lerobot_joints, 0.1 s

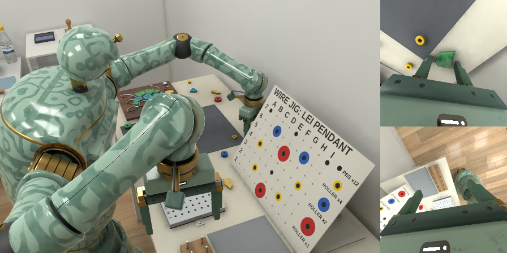R joints 167 68 -116 101 -129 156 -137, 419 -399 314, 0 1 -100, -97 -26 -1, 110. L joints -62 143 60 76 131 -84 18, 623 281 16, 0 0 -100, 63 78 0, 53. Torso joints 192. Base. Camera 473 -843 812, -6 83 -56, 100 3 -5
{"right_j1.pos": 166.5, "right_j2.pos": 68.2, "right_j3.pos": -116.4, "right_j4.pos": 101.2, "right_j5.pos": -128.9, "right_j6.pos": 155.8, "right_j7.pos": -137.4, "right_grip.pos": 100, "left_j1.pos": -61.8, "left_j2.pos": 143.1, "left_j3.pos": 59.5, "left_j4.pos": 75.6, "left_j5.pos": 130.6, "left_j6.pos": -83.9, "left_j7.pos": 18.4, "left_grip.pos": 48, "t1.pos": 192.4, "forward.pos": 0.0, "left.pos": 0.0, "turn_left.pos": 0.0}

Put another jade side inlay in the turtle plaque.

{"right_j1.pos": 166.5, "right_j2.pos": 68.2, "right_j3.pos": -116.4, "right_j4.pos": 101.2, "right_j5.pos": -128.9, "right_j6.pos": 155.8, "right_j7.pos": -137.4, "right_grip.pos": 100, "left_j1.pos": -62.0, "left_j2.pos": 143.2, "left_j3.pos": 59.5, "left_j4.pos": 75.6, "left_j5.pos": 130.5, "left_j6.pos": -83.7, "left_j7.pos": 18.4, "left_grip.pos": 29, "t1.pos": 192.4, "forward.pos": 0.1, "left.pos": -0.1, "turn_left.pos": 0.0}
